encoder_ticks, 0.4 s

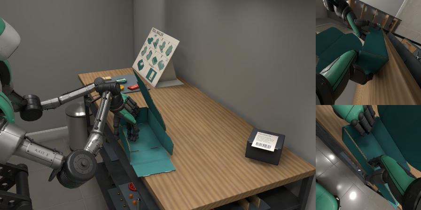R joints 64 16 -50 98 38 -103 40, 520 -8 814, -30 -8 -95, 92 23 -31, 46, tips 15 41 124, 21 103 125, 5 103 125, -13 102 121, -28 102 104. L joints 39 26 -12 88 86 -66 -90, 622 133 809, 54 -36 -76, 4 91 -40, 22, tips 13 -29 124, 21 -64 124, 4 -67 125, -12 -71 122, -27 -79 109. Torso joints 161. Base. Camera 216 -1054 1452, 37 83 -42, 91 -40 1
2776,2225,1480,3164,2475,878,2508,46,15,41,124,21,103,125,5,103,125,-13,102,121,-28,102,104,2491,2345,1913,3054,3021,1299,1021,22,13,-29,124,21,-64,124,4,-67,125,-12,-71,122,-27,-79,109,161,0,0,2048

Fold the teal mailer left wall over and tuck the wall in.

2775,2225,1480,3159,2477,877,2508,47,15,41,124,21,102,126,4,104,126,-13,102,121,-28,102,104,2491,2344,1914,3051,3023,1299,1018,32,14,-26,124,21,-71,125,4,-71,125,-12,-72,121,-28,-74,109,161,0,0,2048
